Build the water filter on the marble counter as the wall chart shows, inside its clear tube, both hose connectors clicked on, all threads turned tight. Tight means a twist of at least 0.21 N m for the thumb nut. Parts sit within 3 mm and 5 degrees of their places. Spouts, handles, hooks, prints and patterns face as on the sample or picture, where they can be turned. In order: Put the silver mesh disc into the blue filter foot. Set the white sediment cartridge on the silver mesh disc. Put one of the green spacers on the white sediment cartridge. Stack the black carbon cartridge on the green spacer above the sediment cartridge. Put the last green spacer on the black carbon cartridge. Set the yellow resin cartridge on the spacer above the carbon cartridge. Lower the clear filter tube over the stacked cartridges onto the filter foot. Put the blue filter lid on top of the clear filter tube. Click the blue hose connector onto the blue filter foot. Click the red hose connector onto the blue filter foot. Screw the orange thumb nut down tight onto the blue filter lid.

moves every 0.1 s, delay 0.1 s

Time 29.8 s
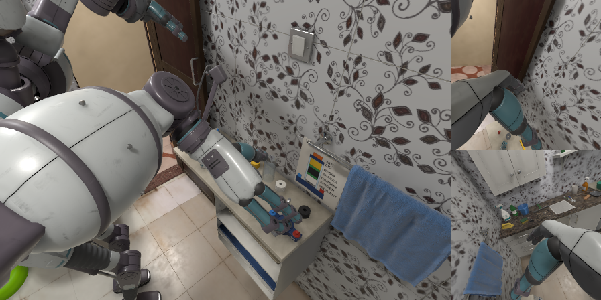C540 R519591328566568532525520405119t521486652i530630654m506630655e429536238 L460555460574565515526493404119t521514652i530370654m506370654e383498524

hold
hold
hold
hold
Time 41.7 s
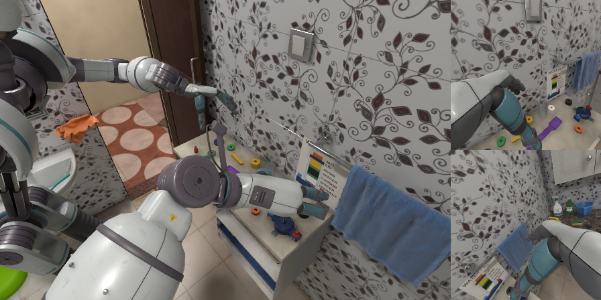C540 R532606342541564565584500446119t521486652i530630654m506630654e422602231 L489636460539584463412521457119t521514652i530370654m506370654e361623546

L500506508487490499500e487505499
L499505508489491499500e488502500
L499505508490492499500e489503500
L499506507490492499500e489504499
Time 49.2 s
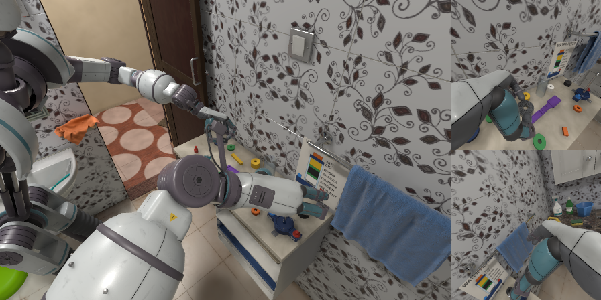C540 R532606342541564564584500446119t521486652i530630654m506630654e422602231 L496668463521582447407499463022t525471634i525414636m509444579e362624545

L530482460e544520481
L531487459500499499500e546520478
L531493458e546521474
L531498457501499500500e545521471
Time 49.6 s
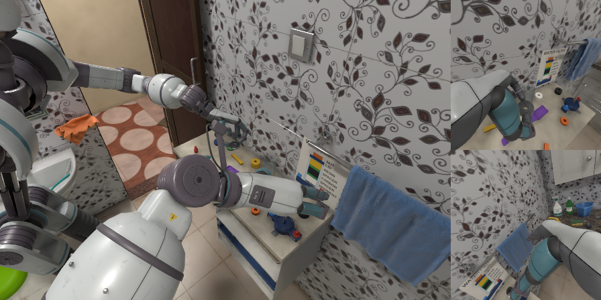C540 R532606342541564564584500446119t521486652i530630654m506630654e422602231 L508663444522582447408500462022t525471634i526414635m509444579e381633535

L532498457e545519468
L532500457500499499500e543517467
L531501457e541515466
L531500458500498500500e540512464
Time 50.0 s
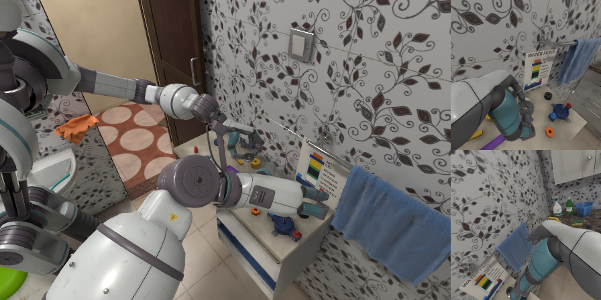C540 R532606342541564564584500446119t521486652i530630654m506630654e422602231 L522663425522582447408500461022t525471634i526414635m509444579e400641520

L531499458e539509463
L531499457e538507462
L531501457500499499500e536506461
L532500458e535503460
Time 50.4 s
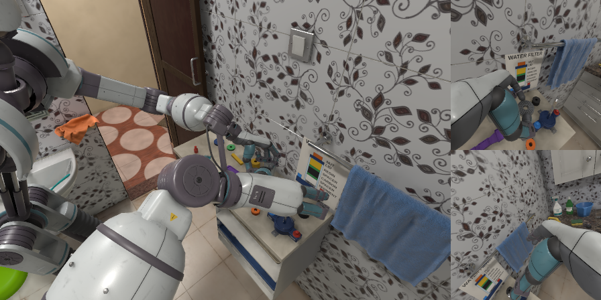C540 R532606342541564564584500446119t521486652i530630654m506630654e422602231 L535662406522582447409499460022t525471634i526414635m509444579e416644503

L531500458e533501459
L530501458500499499500e531499459
L526505465500498499500e524499464
L520508474
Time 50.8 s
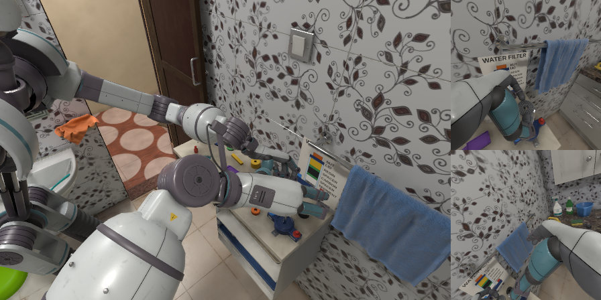C540 R532606342541564564584500446119t521486652i530630654m506630654e422602231 L547663388523582448409499458022t525471634i526414635m509444579e429643486

L510507486
L503505496
Lt500493498i500508497m500500499
Lt500496498i500505498
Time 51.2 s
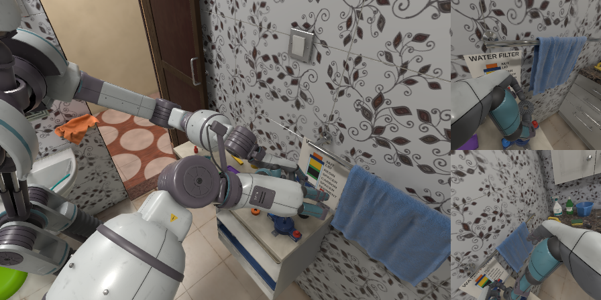C540 R532606342541564564584500446119t521486652i530630654m506630654e422602231 L550665384524582448409500458022t525471634i525414635m509444579e430644481

Lt500497499i500504499
L500501500m500500501
hold
Li501504498
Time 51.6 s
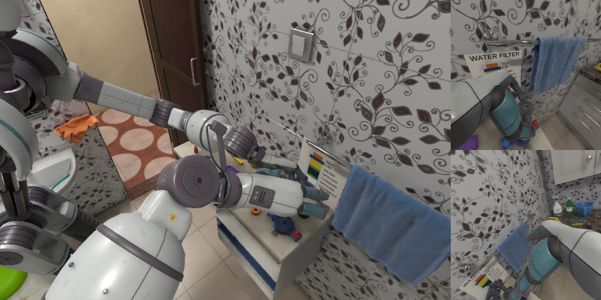C540 R532606342541564565584500446119t521486652i530630654m506630654e422602231 L550666384524582448409500458022t525471634i525414636m509444579e430644481

L499502501500500499500
L498506502498500496500
L498512502498500495500
L499517501t500496498
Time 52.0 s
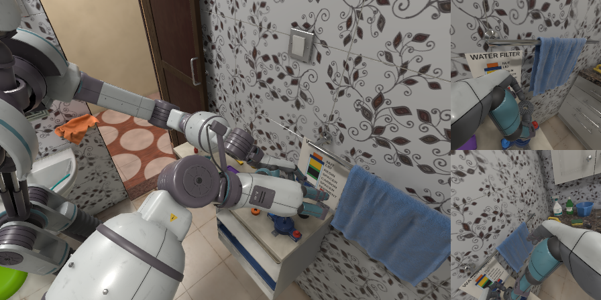C540 R532606342541564565584500446119t521486652i530630654m506630654e422602231 L549668385528580446409503458022t525471634i526414635m509444579e427647482

L500524500t500497499e494508498
L500534499e492510496
L500542500e490514494
L500542500e490514493
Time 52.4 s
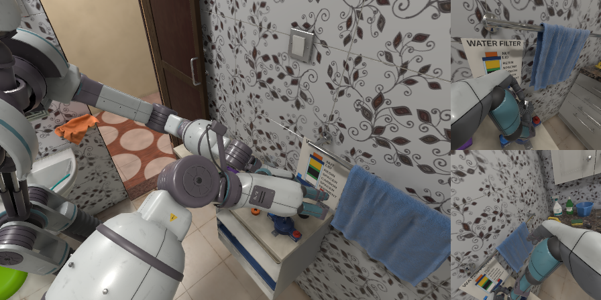C540 R532606342541564564584500446119t521486652i530630654m506630654e422602231 L550682384528580446409503458022t525471634i526414635m509444579e424652480

L499543501e490514492
L500540500t500496498i501505498e491513491
L500534500e493511491
L500524500e495508494
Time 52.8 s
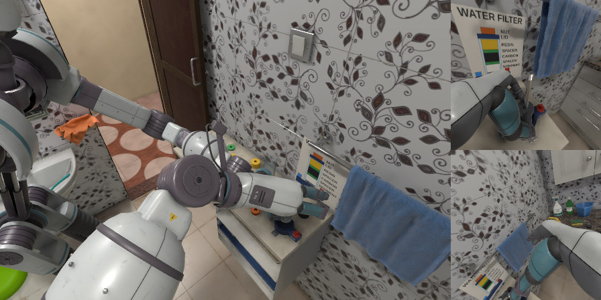C540 R532606342541564564584500446119t521486652i530630654m506630654e422602231 L550700385528580446409503458022t525471634i526414635m509444579e420657477

L500514500t500498499i500503499e497504496
L499509500t500500501i499500500
L500503500t500501500
Li500499500
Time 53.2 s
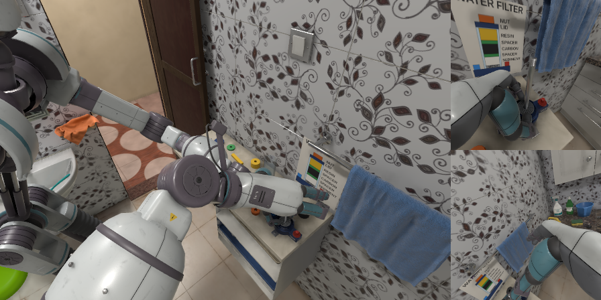C540 R532606342541564565584500446119t521486652i530630654m506630654e422602231 L550703385528579446409503458022t525471634i525413635m509444579e419658476

Lt499502500i500498500
L500501500500500500500t499503501
L500501500t499507501i500496500
Lt499507501
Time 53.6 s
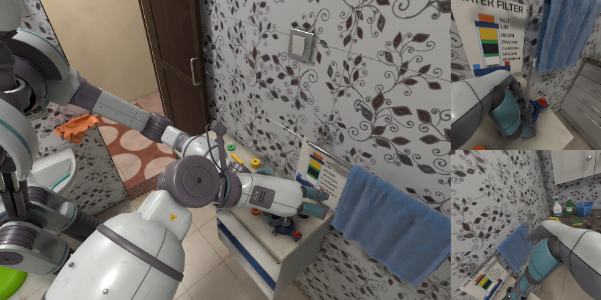C540 R532606342541564565584500446119t521486652i530630654m506630654e422602231 L550703385528579446409503458025t525473633i525411635m509444579e420658476

Lt499507501
Rm500499500 Lt498505501
Ri497500500m500482500
Ri494500500m501443481
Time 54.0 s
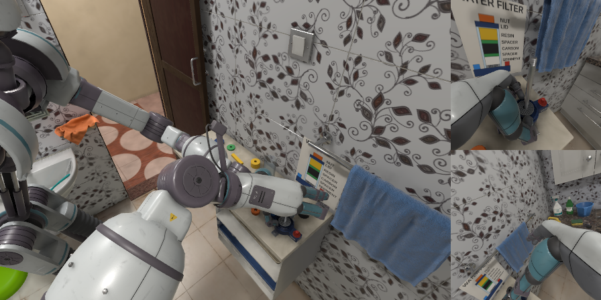C540 R532606342541564565584500446119t521486652i529630654m506626655e422602231 L550703385528579446409503458031t525478634i525409635m509444579e420658476

Ri493500499m502433457
Rm502448443 Lt498501501
Ri497501500m502478457
hold
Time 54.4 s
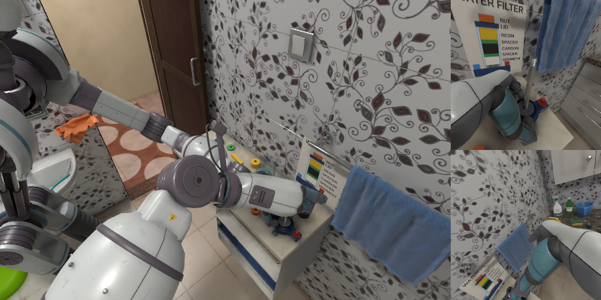C540 R532606342541564565584500446086t521486652i522630653m508556600e422602231 L550703385528579446409503458031t525478634i525409635m509444579e420658476

hold
Lt498501500
R500500506t500503501i500497501m500500499 L499497503
R500500516t500506501i500495501 L496488507t498500500
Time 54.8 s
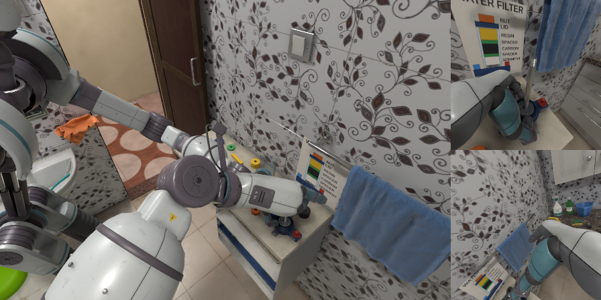C540 R532606343541564565584500446084t521487652i522628653m508554593e422603232 L549703385528580446409503458031t524478634i525409635m509444579e419658476

R499500529500499500500t500510501i500492501 L493478512t500499500i500499500m500501503
R498500542499498500500t500511500i500491500 L491472516t501498500m500501507
R497500551499498500500t500511500i500493499 L486472520499500500500m500502509e492492527
R498500554500498500500t500510500i500495498 L478474523498499500500i499500500m500501509e484494532
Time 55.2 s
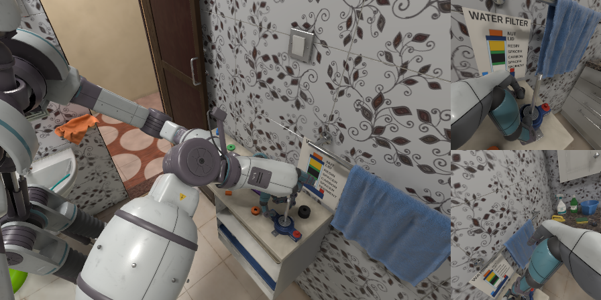C540 R532606359540565565585500448064t522500653i522615656m508554593e436618246 L545692392529579446410504457029t524477634i525408635m509446586e417656485

R498503553500498500500t500510500i500494499 L469477526497498499500m500500506e475499534
R499508551500498499500t500510499i500492500 L462480528497497499500t500499500m500499504
R500515549500498499500t500510493i499490496e523523542 L458482529497497499500
R502522545500498500500t501512486i500489491e517521537 L457483529496497499500
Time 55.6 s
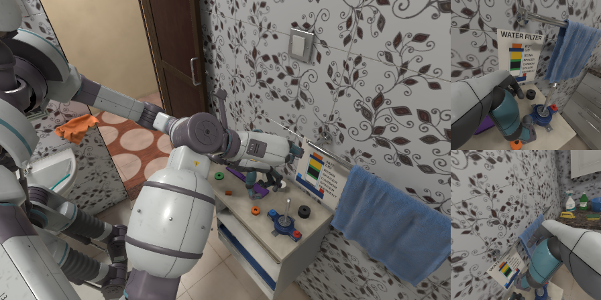C540 R533611384538565566587500451043t522515650i521603652m508554593e450630265 L528681406533576444412503453028t524476634i524408635m509446592e404657500

R505530540500498500500t502509486i501494492e509521531 L458483530496497499500
R507539534500498500500i501496492e501523525 L458484529496497499500
R508542527500498500500i501497494e495522519 L458483529496497499500
R508547521500498500500t499500499i501497494e491522513 L457485529496498499500
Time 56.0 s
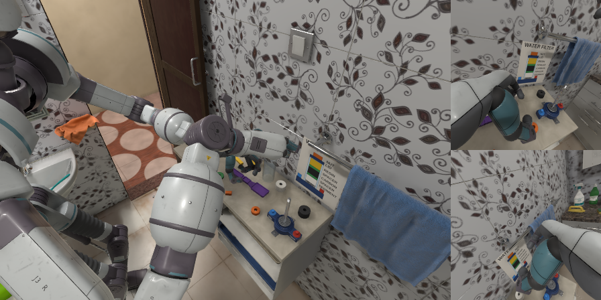C540 R536628398535565567589500454033t524522638i523596642m508554593e452639277 L510674419538572442415502448028t524475634i524408635m509445592e386656514

R509548518t500500499e490520510 L458483529496498499500
R509550517500499500500e490520510 L458484529496497499500
R510548516500498500500e490518511 L458483529496497499500
R510549516500498500500e490518512 L458484529496497499500
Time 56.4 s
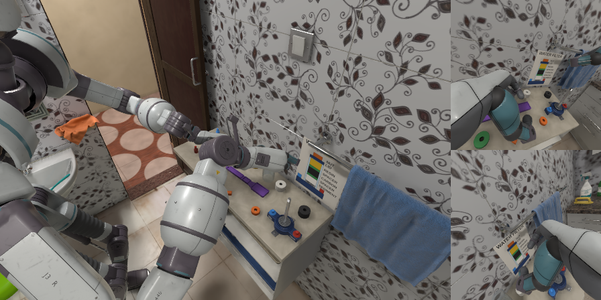C540 R540649406533565568590500457032t524522637i524595639m508554593e448648282 L493666432542568440417501444028t524475634i524408635m509445592e367650528

R510547516e491517513 L462485527496497499500
R509549516500499500500e491518514 L468488522497498499500
R510549516500498499500e492517515 L478492515498499499500
R510550517e492516516 L488496508
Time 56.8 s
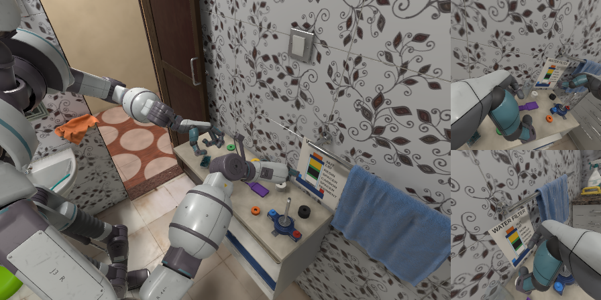C540 R544667412531565569591500459032t524522637i524595639m508554593e445655288 L481661441545565439419501441028t524475634i524408635m509445592e351641537

R511549516500499500500 L495499503499500500500
R511548516500498500500
R509544514e495513518
R507536511500499500500
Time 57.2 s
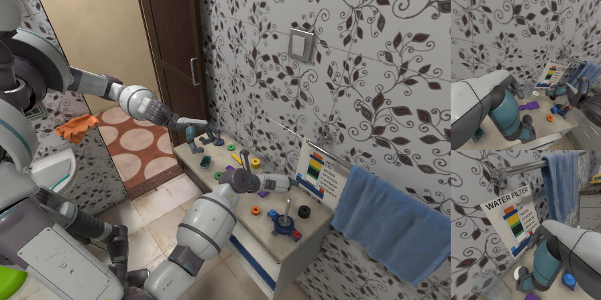C540 R548688419529565570592500461032t524522637i524595639m508554593e443661297 L480661442545564438419500441028t524475634i524408635m509445592e349640538

R505524508
R503514504
R501506502
L500500501
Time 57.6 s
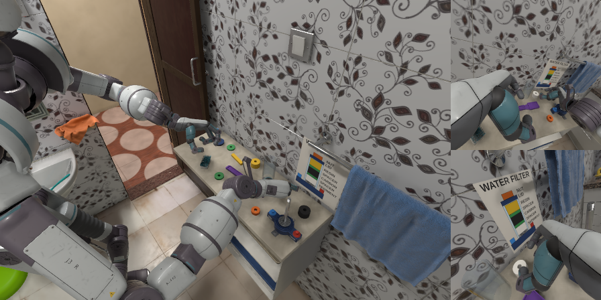C540 R550696421529565570592500462032t524522637i524595639m508554593e442663300 L480661442545564438419500441028t524475634i524408635m509445592e349640538

hold
L500500500
hold
R501504503
R503512509
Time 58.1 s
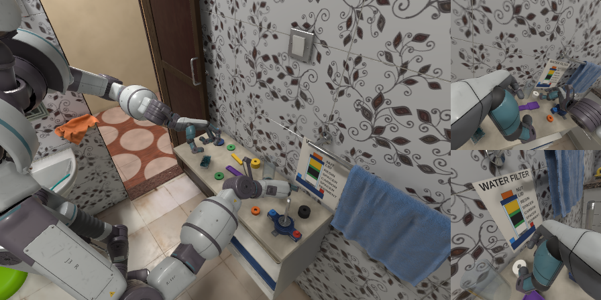C540 R550696422529565570592500462032t524522637i524595639m508554593e442663301 L480661442545564438419500441028t524475634i524408635m509445592e349640538

R504519514e500505516
R505521516e500505518
R506519514t500503496i501497495e500506518
R505518513t500504496i501496495e499506517
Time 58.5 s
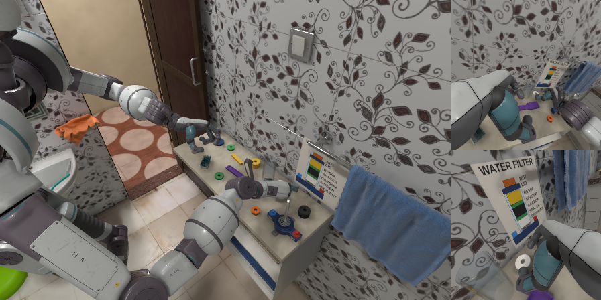C540 R552705428529565570592500462031t524522636i524594638m508554593e442666309 L480661442545564438419500441028t524475634i524408635m509445592e349640538

R503512509t500504497i501496497e499504512
R501504505t500503499i500496500e499501506
Ri500495500
Ri500495500
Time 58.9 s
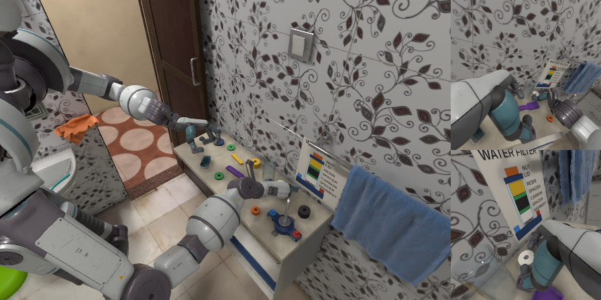C540 R553708430529565570592500462024t524527633i525588635m508554593e442667312 L480661442545564438419500441028t524475634i524408635m509445592e349640538

Rt501504500i501495500
Rt501500500i500499500
Rt500503499i500498499m500500499
R500495499t500506498i501495497m500499496
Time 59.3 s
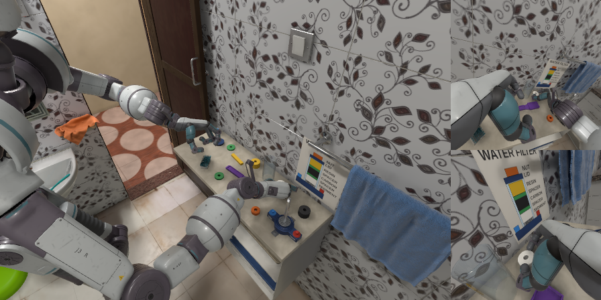C540 R553708430529565570592500462022t524527633i525586635m508554593e442667312 L480661442545564438419500441028t524475634i524408635m509445592e349640538

R500486498t500508498i501493497
R500474494501501500500m500500496
R499465488500502500500t500505499i501494499m500500496e506491484
R498460482500503500500t500504499i501495499m500500496e507489480
